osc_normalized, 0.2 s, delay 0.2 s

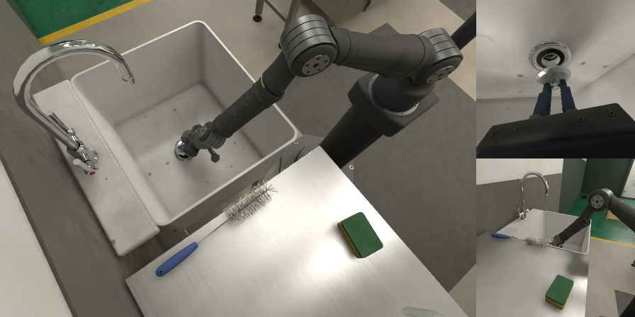R 667 -332 617, 31 -48 -82, 84 54 0, 19. Camera 804 109 1594, -27 -26 -93, -81 58 7

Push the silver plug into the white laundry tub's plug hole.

[-0.003, 0.003, -0.095, 0.000, 0.000, 0.013, 1.00]
